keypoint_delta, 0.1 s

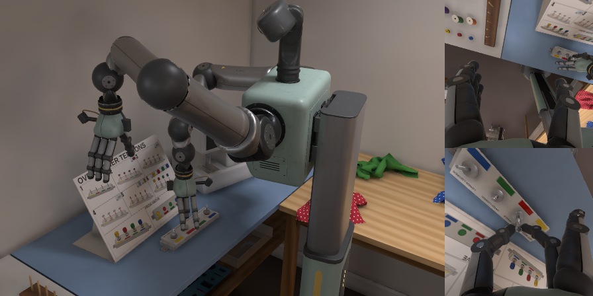R -113 960 1488, 0 100 0, 27 0 -96, 8, tips 0 -15 145, 23 90 139, 0 11 147, -23 89 139. L -271 619 1199, 0 100 0, 40 0 92, 126, tips 0 76 145, 23 -74 147, 0 -74 147, -23 -74 147. Base. Camera 1047, 1 43 90, 100 -2 0

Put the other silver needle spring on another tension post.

R500505500502499492498499508t500504499i500505496m500494498r500501500 L500500500 B500500500
